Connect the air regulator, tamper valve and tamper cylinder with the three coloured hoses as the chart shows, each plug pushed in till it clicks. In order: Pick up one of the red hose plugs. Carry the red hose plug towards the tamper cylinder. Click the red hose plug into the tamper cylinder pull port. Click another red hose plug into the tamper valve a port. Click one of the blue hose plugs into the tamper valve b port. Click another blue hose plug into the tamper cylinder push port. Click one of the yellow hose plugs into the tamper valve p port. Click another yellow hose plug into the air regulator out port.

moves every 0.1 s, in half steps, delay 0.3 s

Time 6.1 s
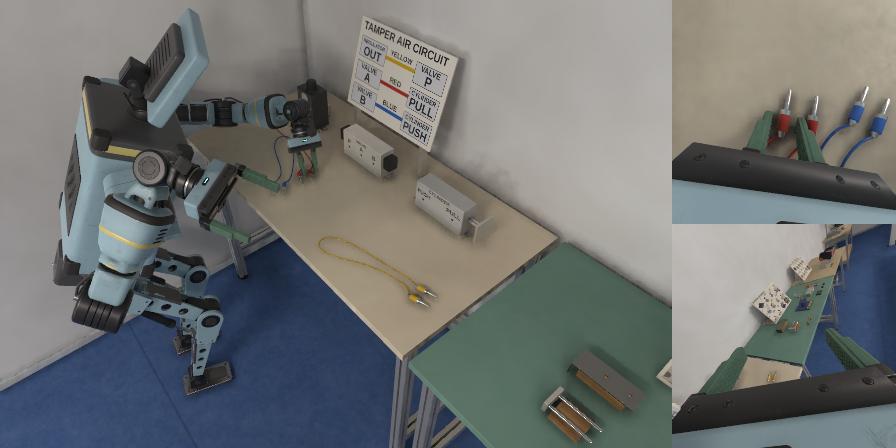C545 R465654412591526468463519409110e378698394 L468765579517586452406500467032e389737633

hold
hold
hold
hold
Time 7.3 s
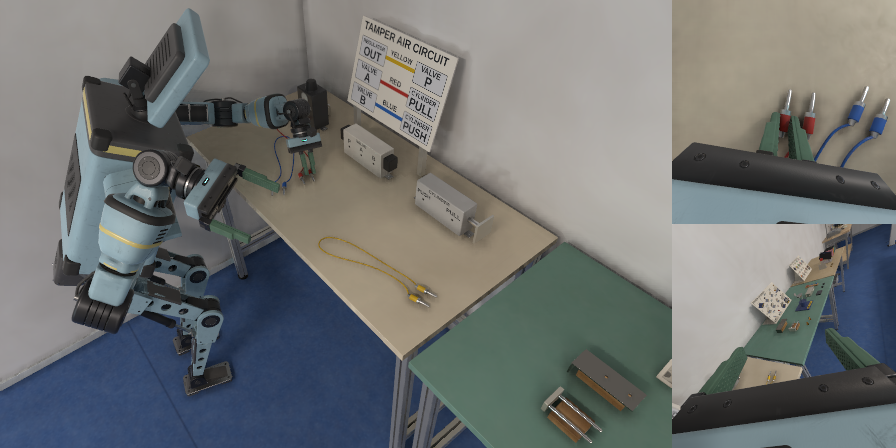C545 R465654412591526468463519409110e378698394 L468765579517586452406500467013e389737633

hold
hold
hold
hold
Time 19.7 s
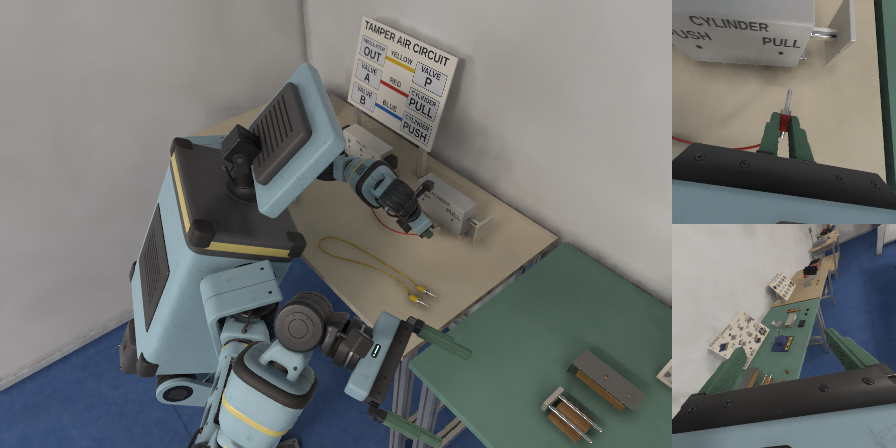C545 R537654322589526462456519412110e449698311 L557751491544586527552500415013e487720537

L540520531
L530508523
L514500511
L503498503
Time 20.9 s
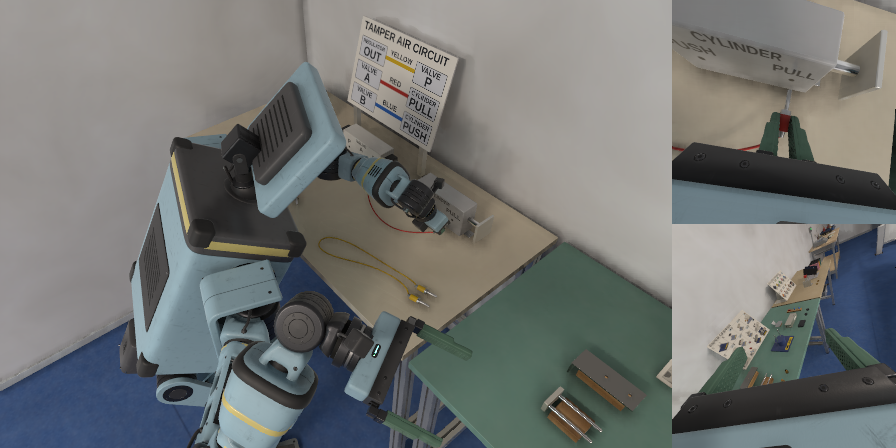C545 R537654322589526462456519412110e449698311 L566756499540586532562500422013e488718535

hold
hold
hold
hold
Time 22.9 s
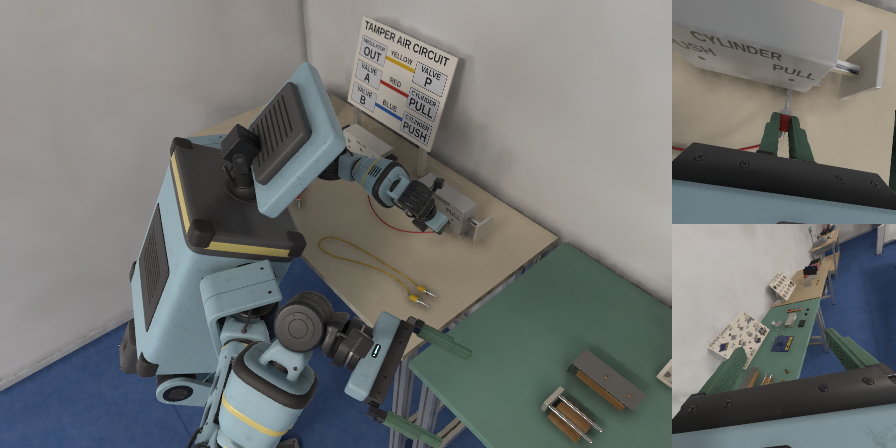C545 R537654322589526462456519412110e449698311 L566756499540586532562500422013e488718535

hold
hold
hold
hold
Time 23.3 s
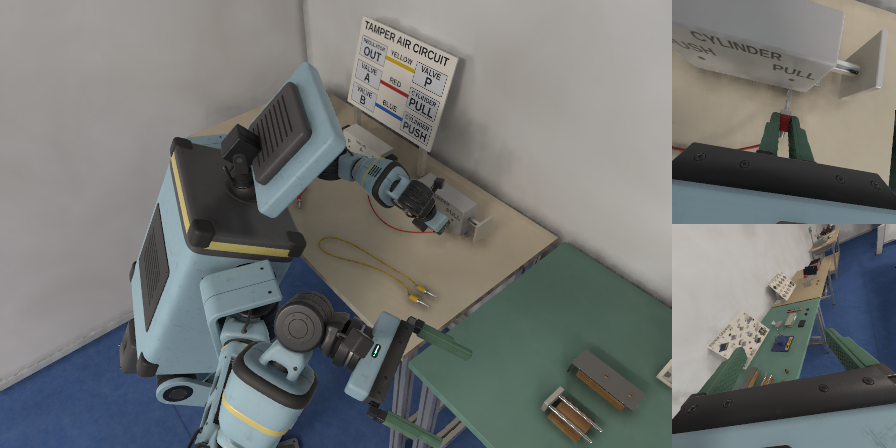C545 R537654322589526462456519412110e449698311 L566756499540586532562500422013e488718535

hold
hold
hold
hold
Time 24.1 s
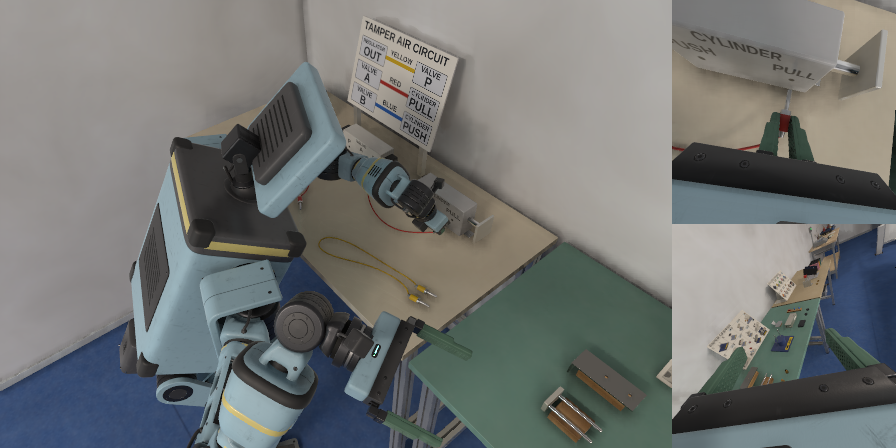C545 R537654322589526462456519412110e449698311 L566756499540586532562500422013e488718535

L509500506
L509500508
L509500508
L509500506
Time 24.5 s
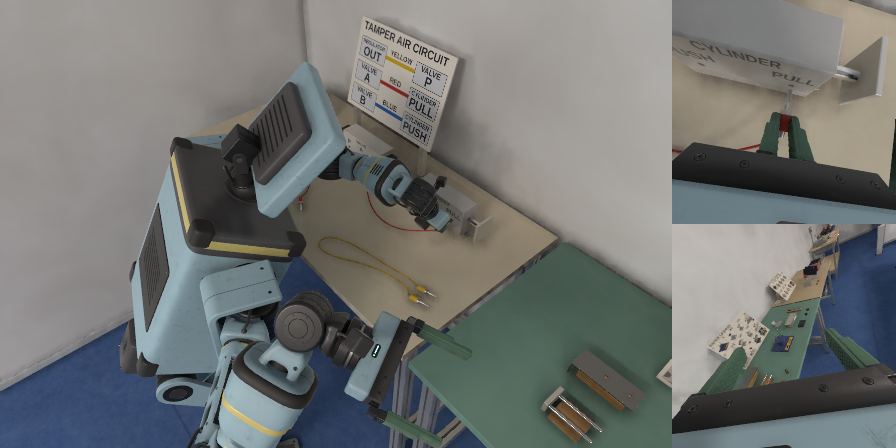C545 R537654322589526462456519412110e449698311 L567755500539586531562500422013e488717534

L509500506500500498500
L509500508
L510500508
L510500508
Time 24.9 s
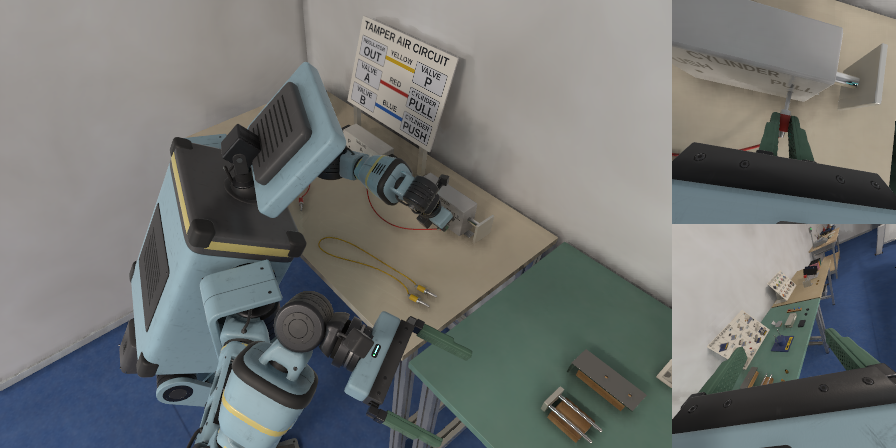C545 R537654322589526462456519412110e449698311 L569755502539586531562500422013e489717534

L512502509500500498500
L514502511
L514502511
L512500511
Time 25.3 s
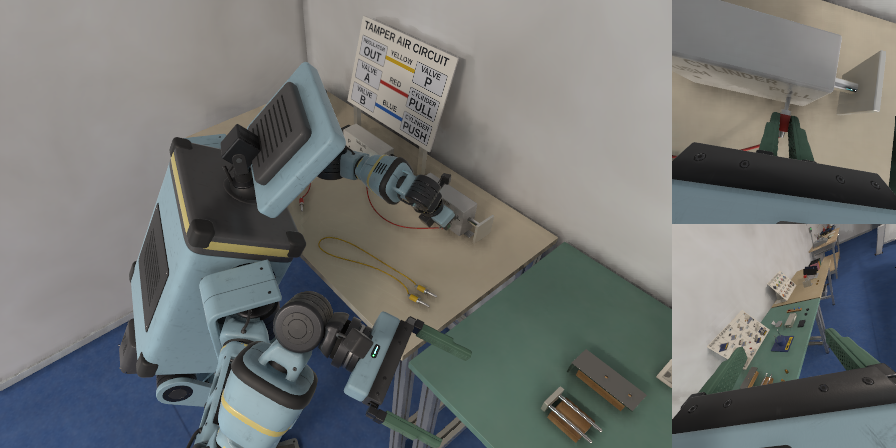C545 R537654322589526462456519412110e449698311 L571755503539586531562500422013e489717534

L516500514
L519500516
L521502517
L523502519
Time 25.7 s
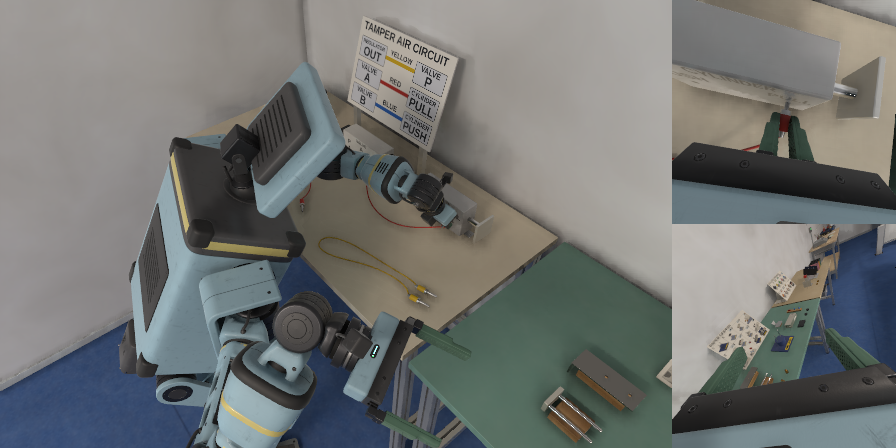C545 R537654322589526462456519412110e449698311 L572755504539586531562500422013e489717533

L517500514
L509500508
L505500505
L502500502
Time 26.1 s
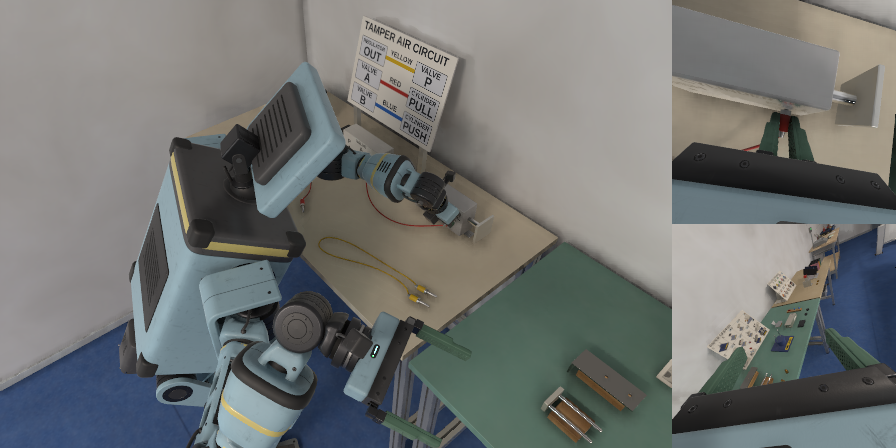C545 R537654322589526462456519412110e449698311 L574755506540586531562500422013e489716532

L498500500
L496500499
hold
hold
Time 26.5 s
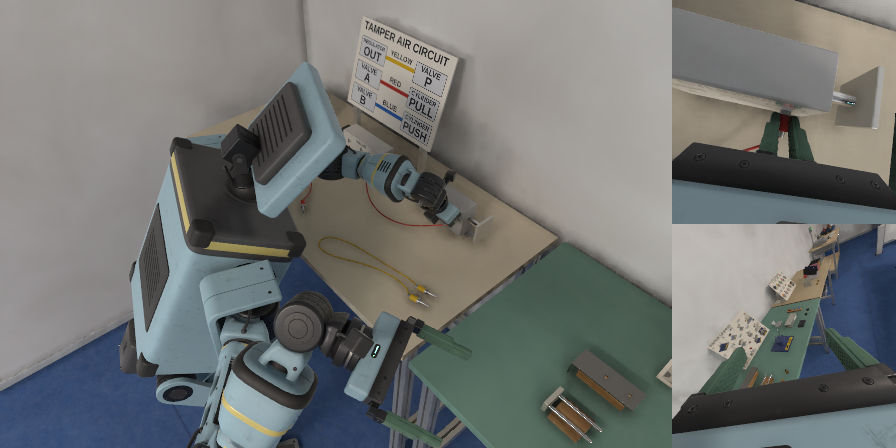C545 R537654322589526462456519412110e449698311 L574755506540586531562500422013e489716533

hold
hold
hold
hold
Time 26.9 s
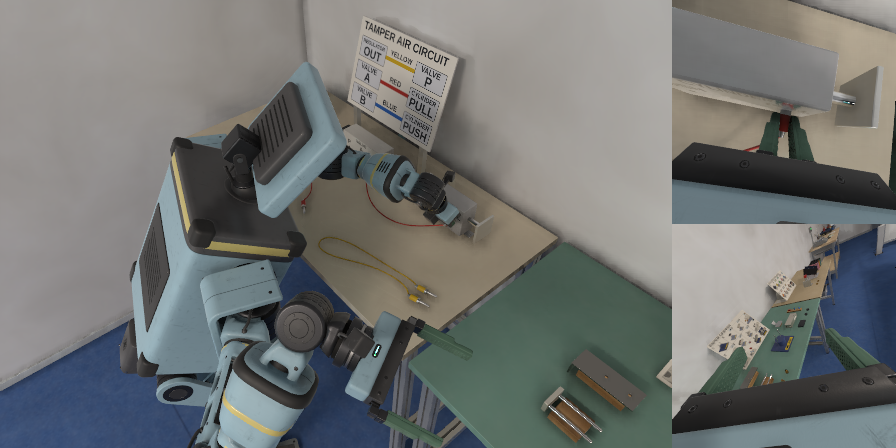C545 R537654322589526462456519412110e449698311 L574755506541586531562499421013e489716533

hold
hold
hold
hold
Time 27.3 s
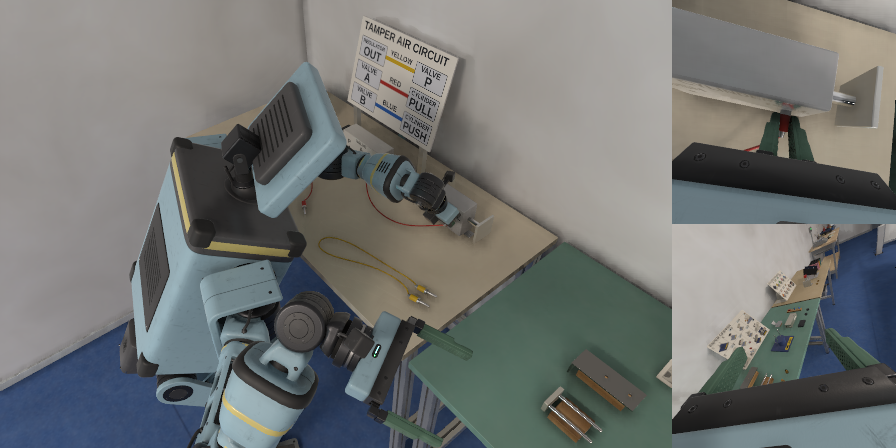C545 R537654322589526462456519412110e449698311 L574755506541586531562499421013e489716533

hold
hold
hold
hold
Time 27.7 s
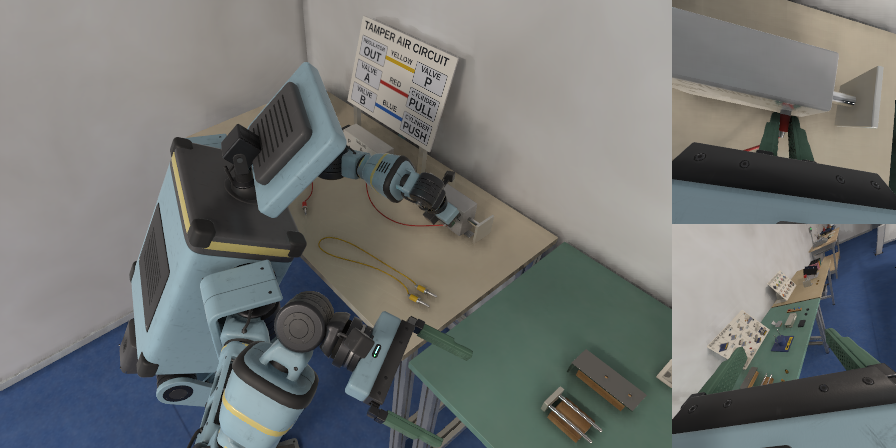C545 R537654322589526462456519412110e449698311 L574755506541586531562499421013e489716533

hold
hold
hold
hold
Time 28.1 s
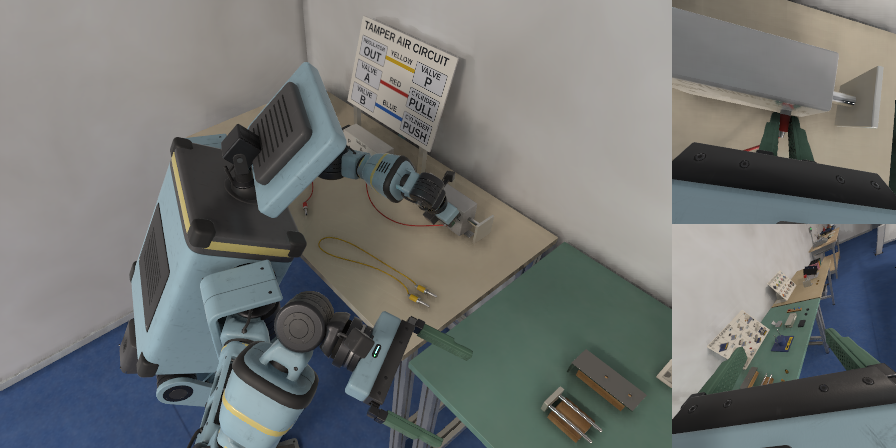C545 R537654322589526462456519412110e449698311 L574755506541586531562499421013e489716533

hold
hold
hold
hold
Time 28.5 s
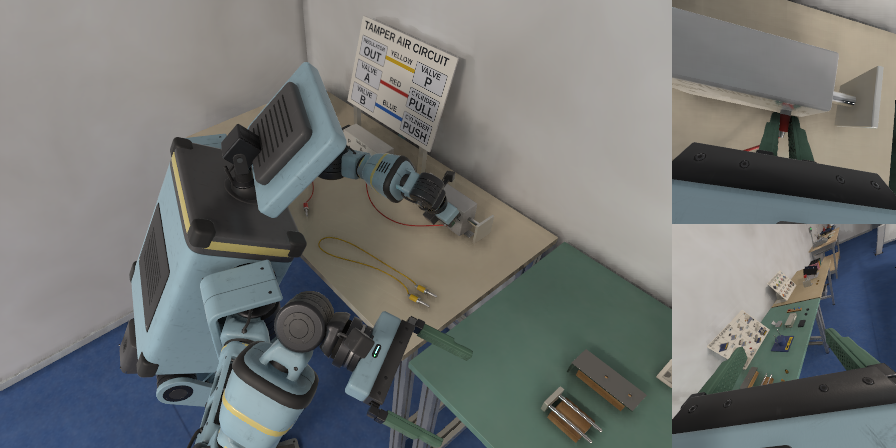C545 R537654322589526462456519412110e449698311 L574755506541586531562499421013e489716533

hold
hold
hold
hold
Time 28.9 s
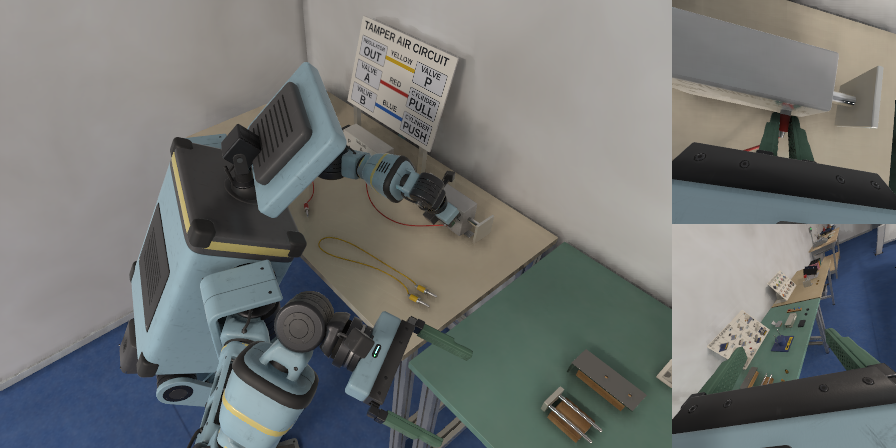C545 R537654322589526462456519412110e449698311 L574755506541586531562499421013e489716533

hold
hold
hold
hold
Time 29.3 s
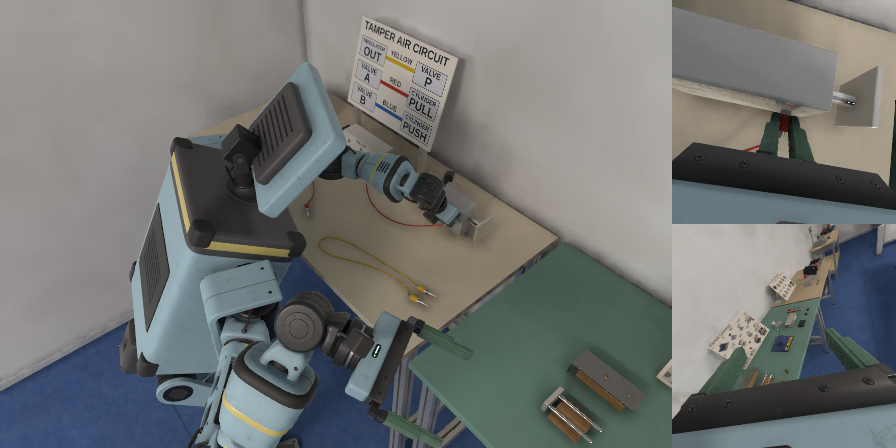C545 R537654322589526462456519412110e449698311 L574755506541586531562499421013e489716533

hold
hold
hold
hold
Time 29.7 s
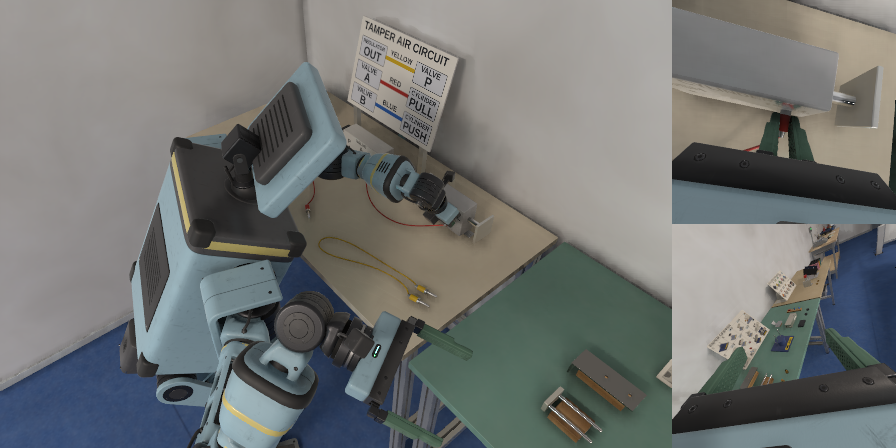C545 R537654322589526462456519412110e449698311 L574755506541586531562499421013e489716533

hold
hold
hold
hold
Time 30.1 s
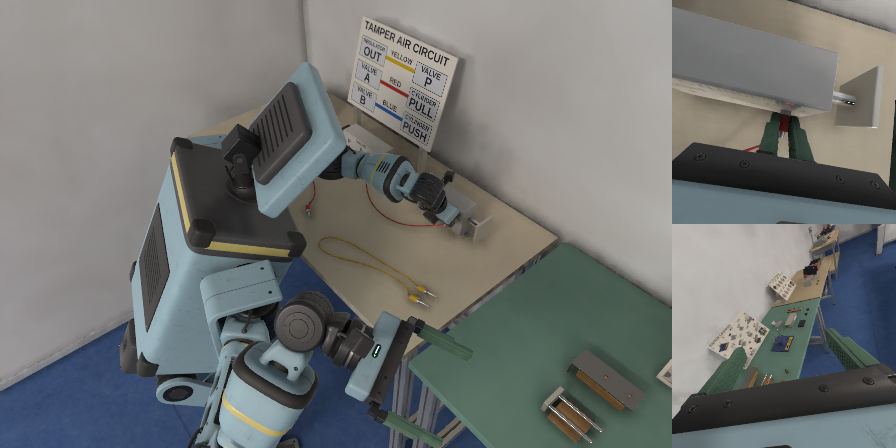C545 R537654322589526462456519412110e449698311 L574755506541586531562499421013e489716533

hold
hold
hold
hold
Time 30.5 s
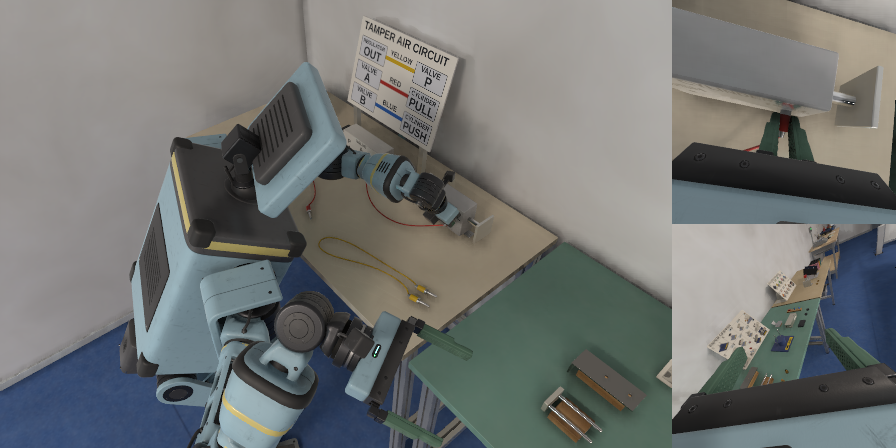C545 R537654322589526462456519412110e449698311 L574755506541586531562499421013e489716533

hold
hold
hold
hold
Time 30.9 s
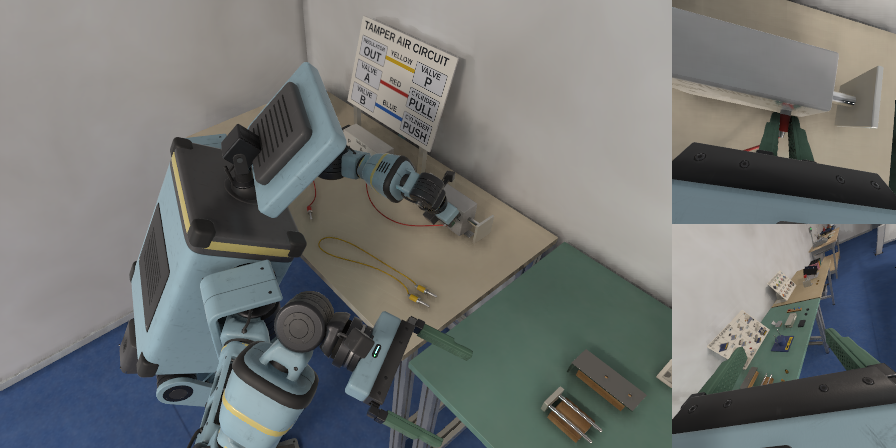C545 R537654322589526462456519412110e449698311 L574755506541586531562499421013e489716533

hold
hold
hold
hold
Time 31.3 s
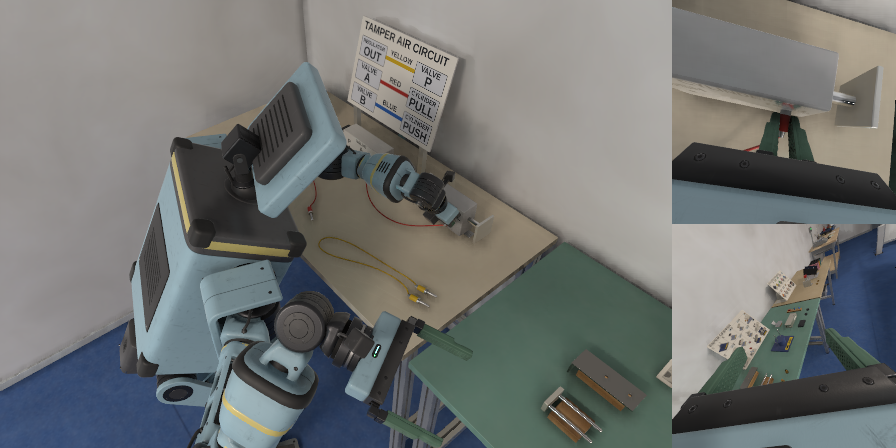C545 R537654322589526462456519412110e449698311 L574755506541586531562499421013e489716533

hold
hold
hold
hold
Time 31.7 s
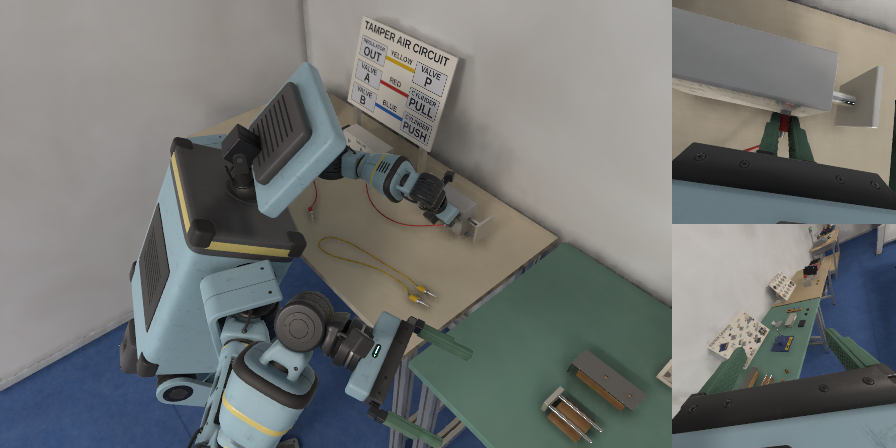C545 R537654322589526462456519412110e449698311 L574755506541586531562499421013e489716533

hold
hold
hold
hold
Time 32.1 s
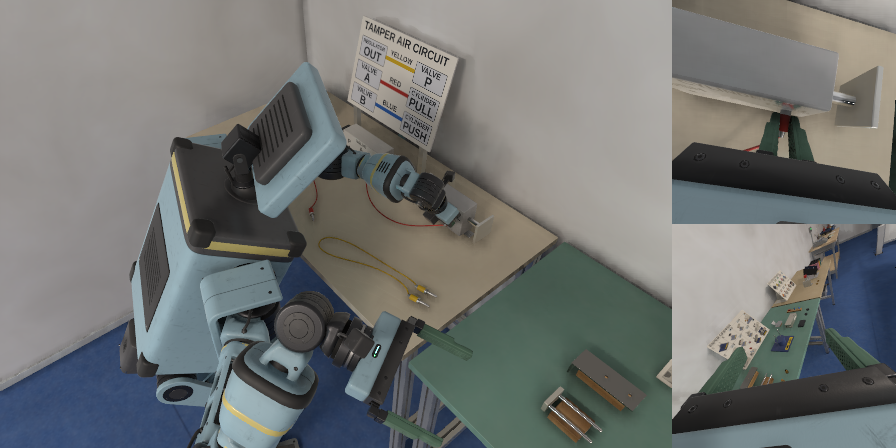C545 R537654322589526462456519412110e449698311 L574755506541586531562499421013e489716533

hold
hold
hold
hold
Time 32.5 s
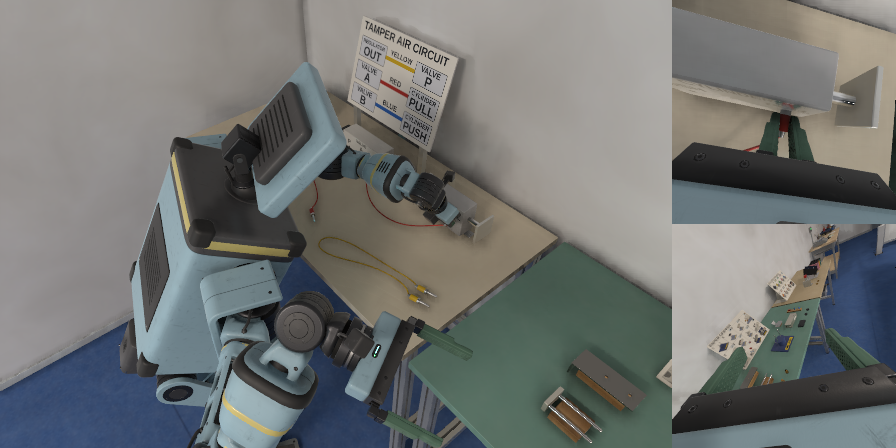C545 R537654322589526462456519412110e449698311 L574755506541586531562499421013e489716533

hold
hold
hold
hold
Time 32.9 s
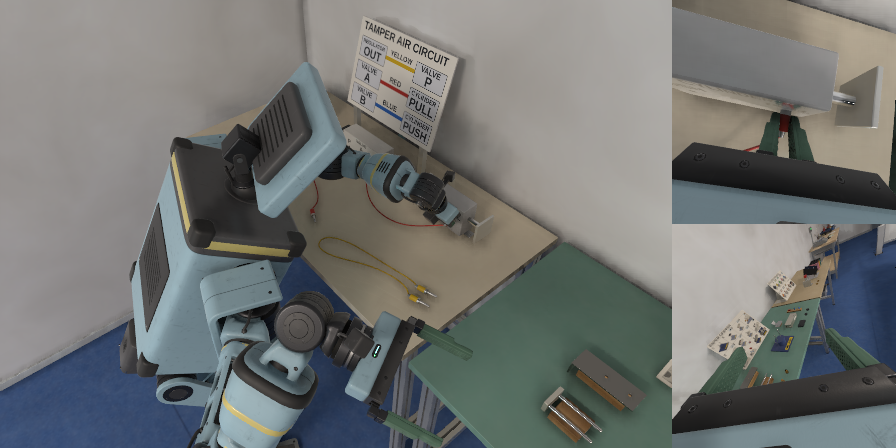C545 R537654322589526462456519412110e449698311 L574755506541586531562499421013e489716533

hold
hold
hold
hold
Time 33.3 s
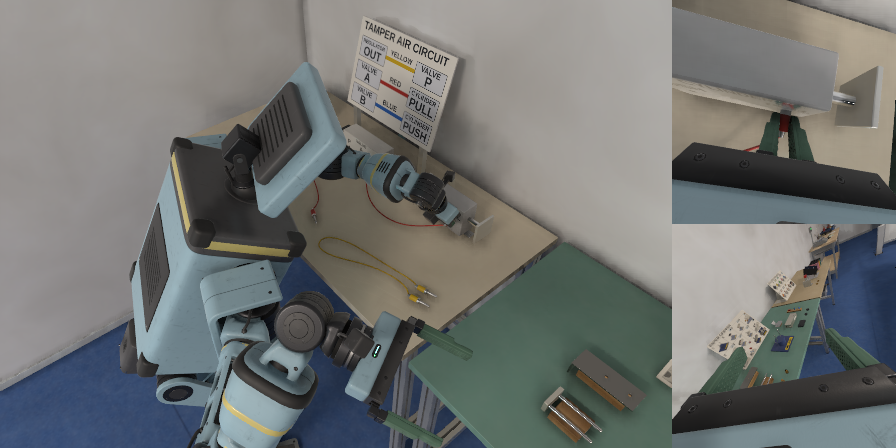C545 R537654322589526462456519412110e449698311 L574755506541586531562499421013e489716533

hold
hold
hold
hold
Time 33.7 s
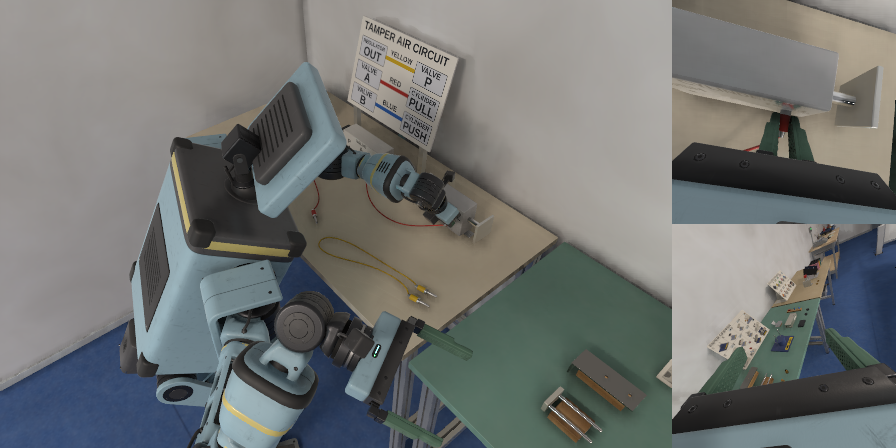C545 R537654322589526462456519412110e449698311 L574755506541586531562499421013e489716533

hold
hold
hold
hold
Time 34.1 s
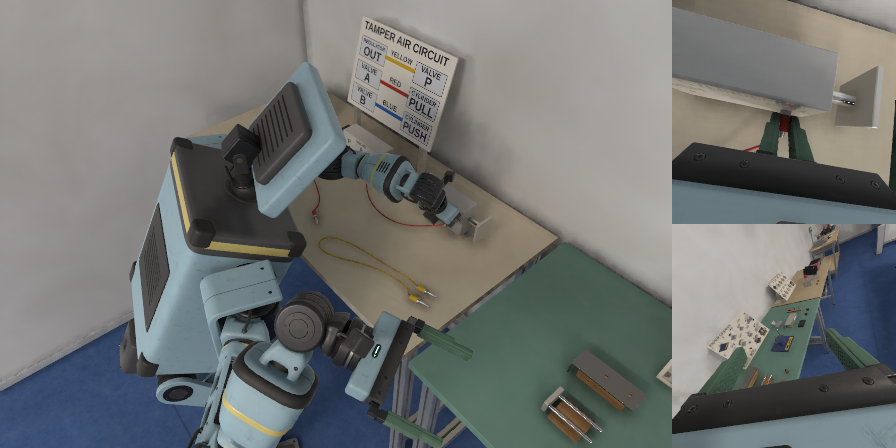C545 R537654322589526462456519412110e449698311 L574755506541586531562499421013e489716533

hold
hold
hold
hold
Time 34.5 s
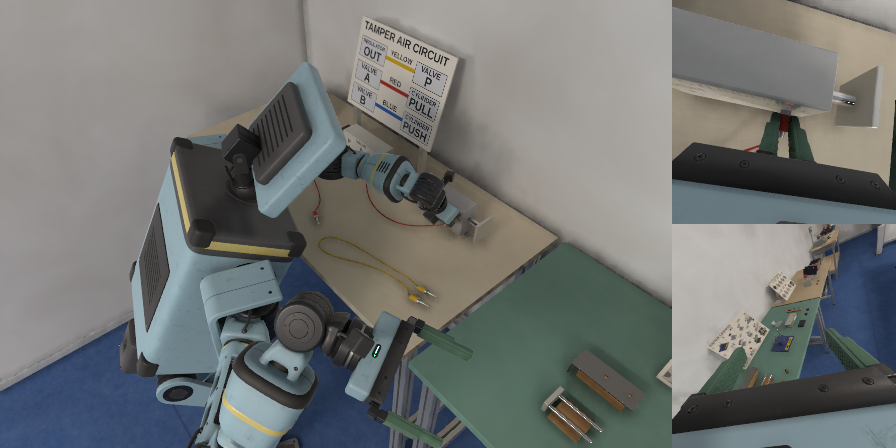C545 R537654322589526462456519412110e449698311 L574755506541586531562499421013e489716533

hold
hold
hold
hold
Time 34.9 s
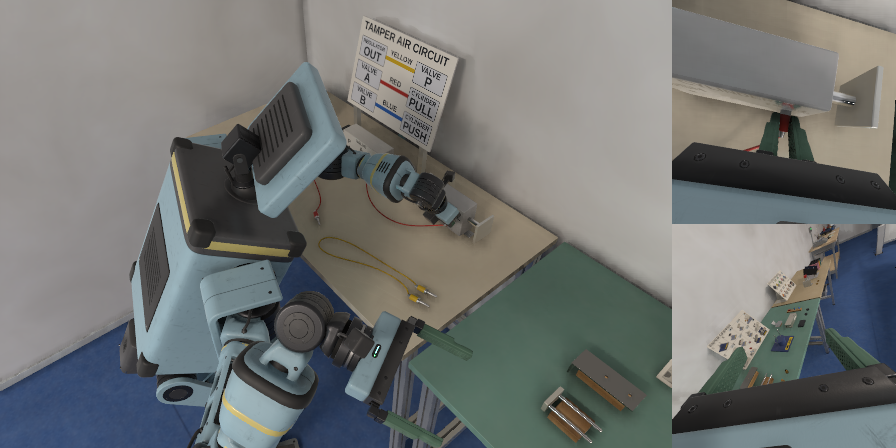C545 R537654322589526462456519412110e449698311 L574755506541586531562499421013e489716533

hold
hold
hold
hold
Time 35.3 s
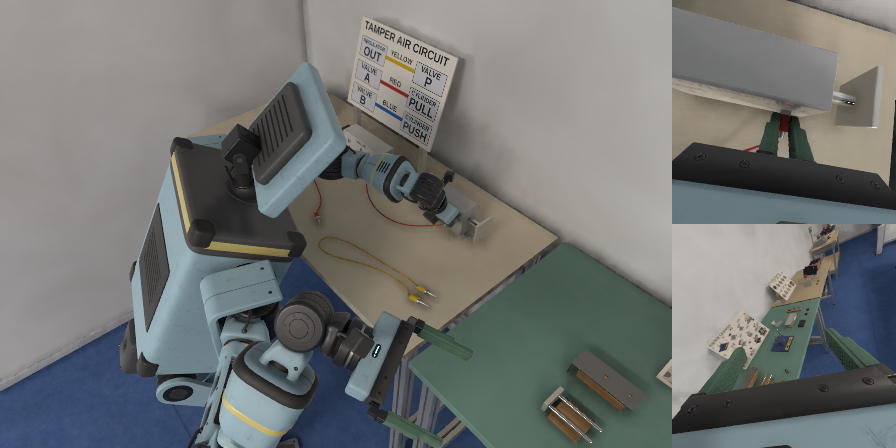C545 R537654322589526462456519412110e449698311 L574755506541586531562499421013e489716533

hold
hold
hold
hold
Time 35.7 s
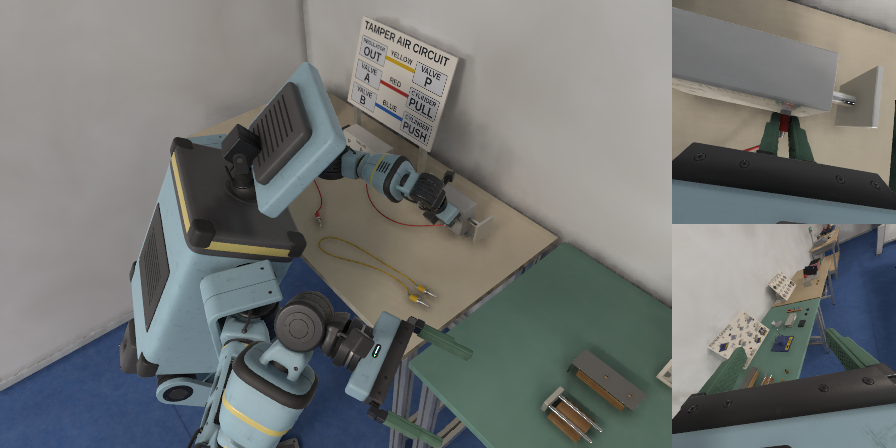C545 R537654322589526462456519412110e449698311 L574755506541586531562499421013e489716533

hold
hold
hold
hold
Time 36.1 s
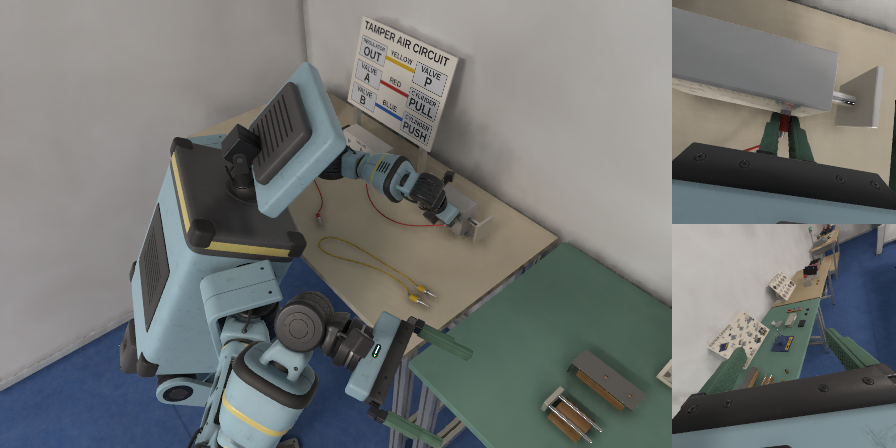C545 R537654322589526462456519412110e449698311 L574755506541586531562499421013e489716533

hold
hold
hold
hold
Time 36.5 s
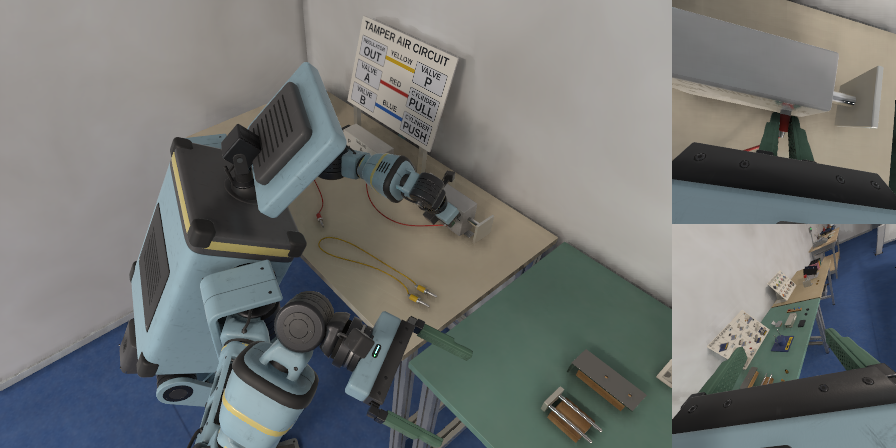C545 R537654322589526462456519412110e449698311 L574755506541586531562499421013e489716533

hold
hold
hold
hold
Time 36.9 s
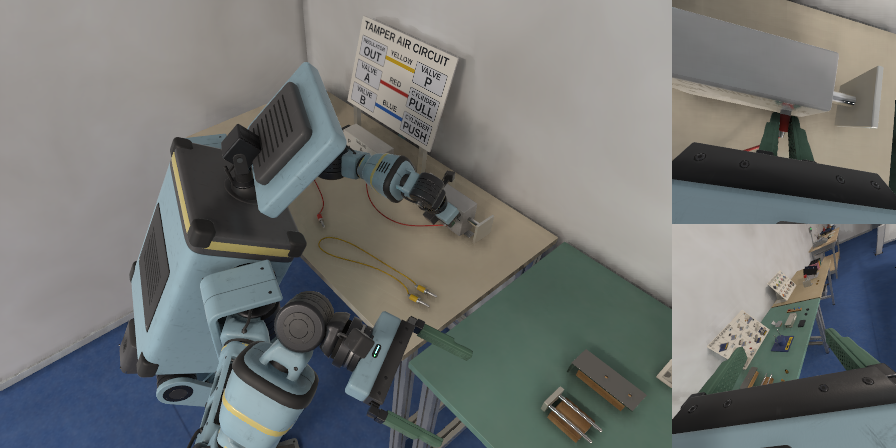C545 R537654322589526462456519412110e449698311 L574755506541586531562499421013e489716533

hold
hold
hold
hold
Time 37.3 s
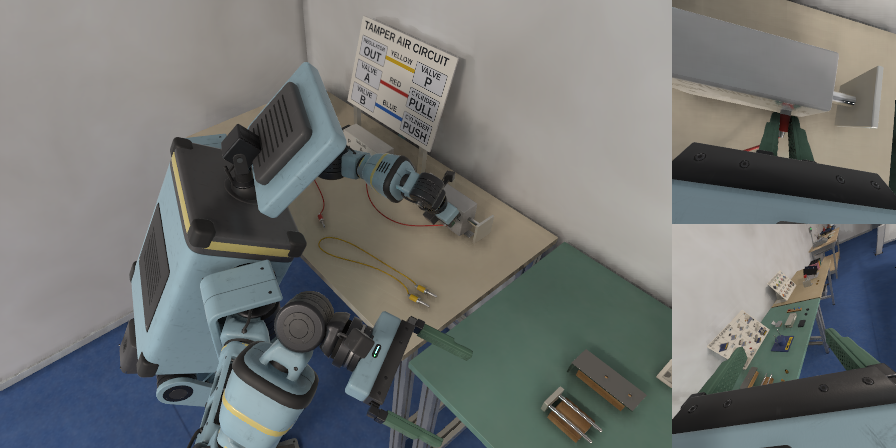C545 R537654322589526462456519412110e449698311 L574755506541586531562499421013e489716533

hold
hold
hold
hold
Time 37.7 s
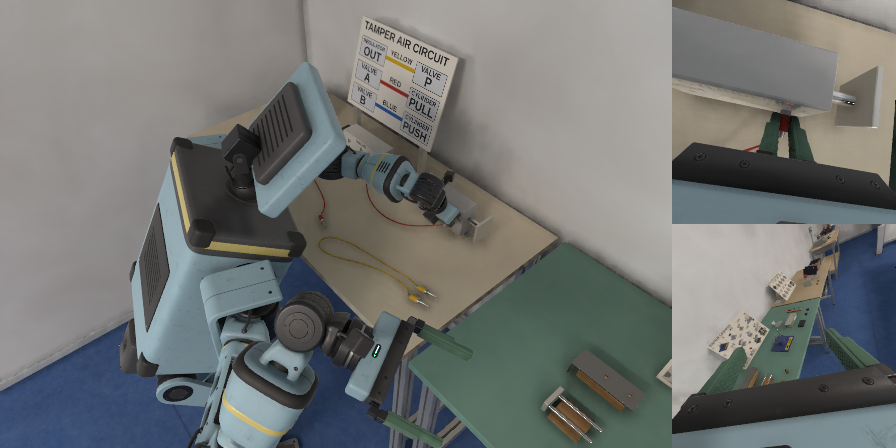C545 R537654322589526462456519412110e449698311 L574755506541586531562499421013e489716533

hold
hold
hold
hold
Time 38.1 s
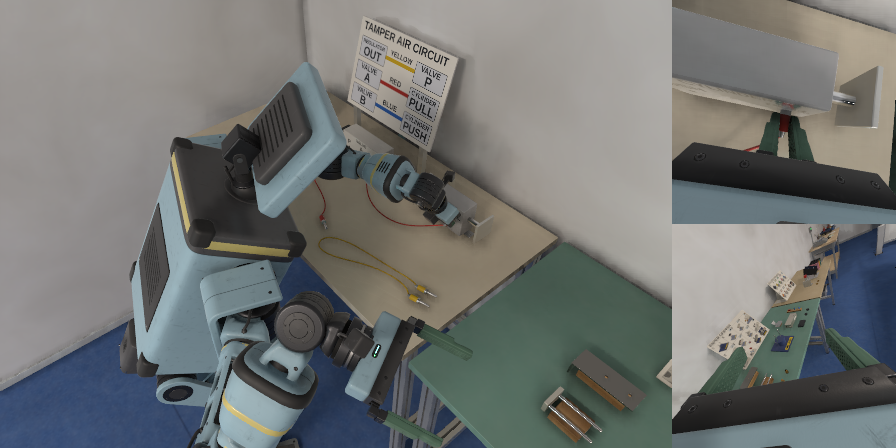C545 R537654322589526462456519412110e449698311 L574755506541586531562499421013e489716533

hold
hold
hold
hold
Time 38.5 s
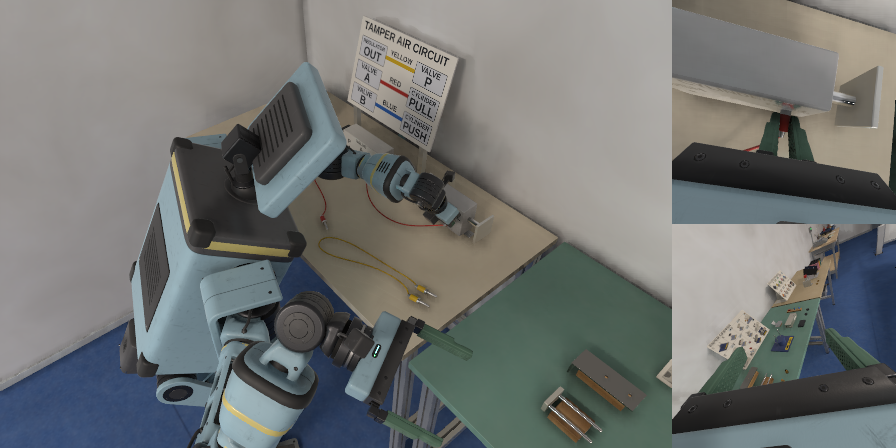C545 R537654322589526462456519412110e449698311 L574755506541586531562499421013e489716533

hold
hold
hold
hold
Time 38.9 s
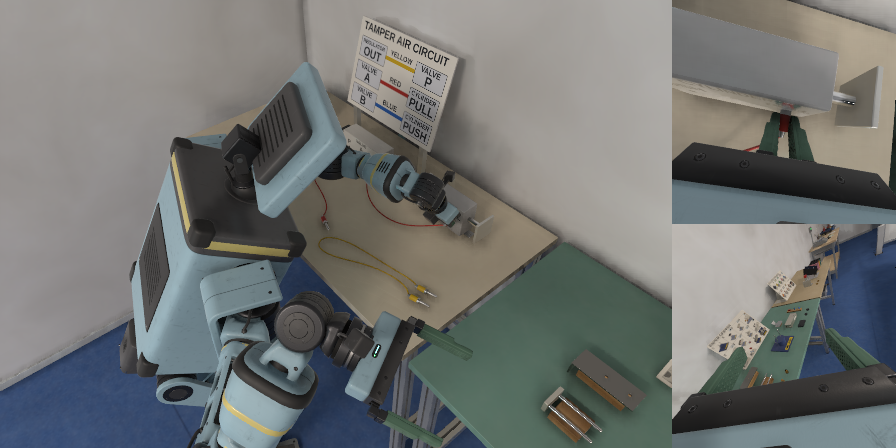C545 R537654322589526462456519412110e449698311 L574755506541586531562499421013e489716533

hold
hold
hold
hold
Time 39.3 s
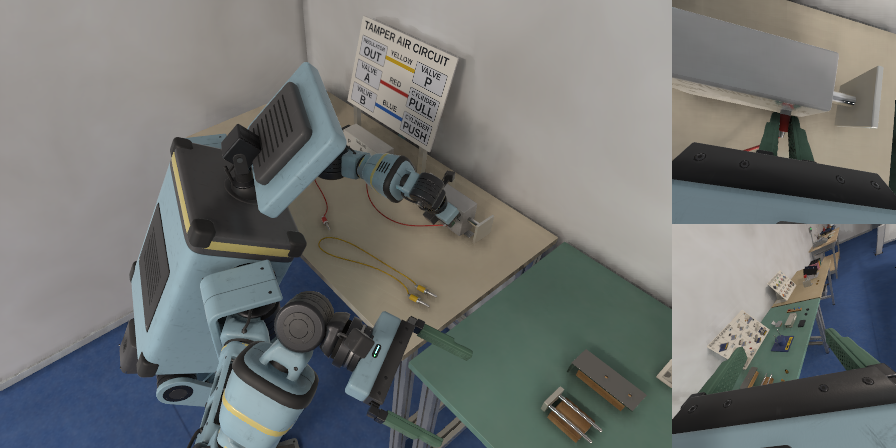C545 R537654322589526462456519412110e449698311 L574755506541586531562499421013e489716533

hold
hold
hold
hold
